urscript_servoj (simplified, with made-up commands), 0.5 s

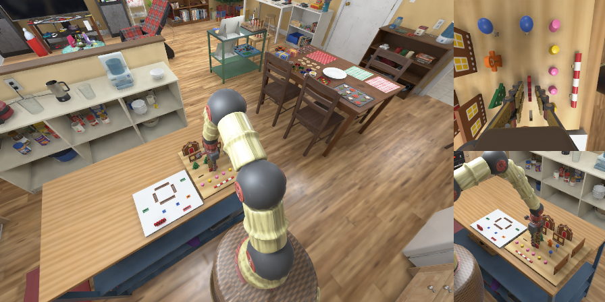R joints 15 32 33 87 1 28 78, 589 -143 913, 0 0 -100, -100 6 0, 26. Torso joints 361. Base. Camera 41 145 1846, 50 -36 -78, -58 -81 0
servoj([0.2555, 0.5537, 0.5831, 1.5122, 0.0135, 0.4844, 1.3665])
rq_move(205)
set_torso([0.361])
set_base([0.000, 0.000, 0.0000])

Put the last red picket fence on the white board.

servoj([0.2551, 0.5719, 0.5902, 1.5032, 0.0144, 0.4660, 1.3661])
rq_move(232)
set_base([0.000, 0.000, -0.0001])
